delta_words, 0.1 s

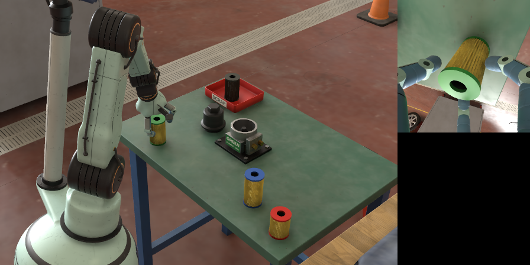R -135 1053 1541, 11 93 35, -97 18 -17, 64, tips 0 -41 147, 34 20 146, -34 20 146. Base. Camera 1131, 0 58 82, 100 0 0

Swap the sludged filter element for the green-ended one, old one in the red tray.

R right 0 close 8t500505500i497498500m503498500 B500500500
